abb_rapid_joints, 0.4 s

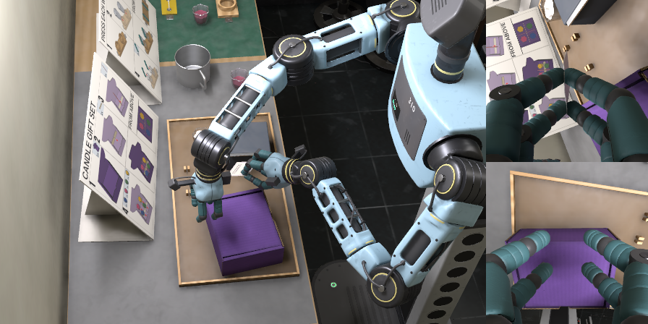R joints 82 -5 -92 44 -98 80 -47, 573 33 166, 8 1 -100, 13 -99 0, 30, tips 19 -23 131, 19 23 131, -19 23 131, -19 -23 131. L joints 25 23 -63 115 7 -56 31, 445 -80 154, 59 -56 -58, -42 40 -82, 0, tips 19 3 130, 19 -8 131, -19 -6 131, -19 6 130. Torso joints 795. Base. Camera 658 1068 1663, -10 -61 -79, -99 13 2
T_ROB_R: MoveAbsJ [81.8,-5.4,-91.7,44.1,-98.1,80.0,-47.4], vmax, fine, tool0;
T_ROB_R: g_MoveTo 30.0;
T_ROB_R: Set_thumb [18.6,-23.1,130.7];
T_ROB_R: Set_index [18.6,23.1,131.2];
T_ROB_R: Set_middle [-18.6,22.8,131.1];
T_ROB_R: Set_ring [-18.6,-22.9,131.0];
T_ROB_L: MoveAbsJ [24.6,22.7,-62.8,115.5,7.2,-55.8,31.2], vmax, fine, tool0;
T_ROB_L: g_MoveTo 0.0;
T_ROB_L: Set_thumb [18.5,3.1,130.4];
T_ROB_L: Set_index [18.6,-8.3,130.7];
T_ROB_L: Set_middle [-18.6,-5.8,131.0];
T_ROB_L: Set_ring [-18.6,5.6,130.1];
Set_torso [794.6];
Set_base [0.0,0.0,0.0];

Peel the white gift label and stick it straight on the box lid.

T_ROB_R: MoveAbsJ [81.6,-1.0,-92.4,54.1,-99.0,80.1,-41.6], vmax, fine, tool0;
T_ROB_R: g_MoveTo 30.1;
T_ROB_R: Set_index [18.6,23.2,131.1];
T_ROB_R: Set_middle [-18.6,22.6,131.0];
T_ROB_R: Set_ring [-18.6,-23.3,130.5];
T_ROB_L: MoveAbsJ [9.8,14.5,-58.8,116.3,-28.9,-75.4,55.2], vmax, fine, tool0;
T_ROB_L: Set_thumb [18.6,-5.8,126.1];
T_ROB_L: Set_index [18.6,7.2,123.3];
T_ROB_L: Set_middle [-18.6,10.1,123.0];
T_ROB_L: Set_ring [-18.6,-7.4,123.7];
Set_base [0.0,0.1,0.0];
